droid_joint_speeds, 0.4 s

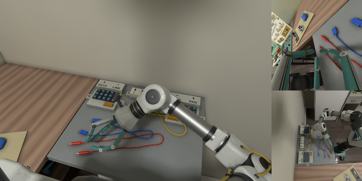R joints 60 43 -62 118 -69 71 -55, 312 73 71, -39 70 -60, 29 -53 -80, 21, tips 0 -16 200, 15 9 200, -15 9 200. Torso joints 289. Base. Camera -21 -202 673, 71 22 -67, 28 -96 -2

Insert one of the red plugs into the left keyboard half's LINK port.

[-0.08, 0.01, -0.03, -0.03, -0.05, -0.03, -0.08, 0.88, 0.000, 0.000, 0.000, 0.000, 0.000, 0.000, 0.000, 0.000, 0.000, 0.000, 0.000, 0.000, 0.000]
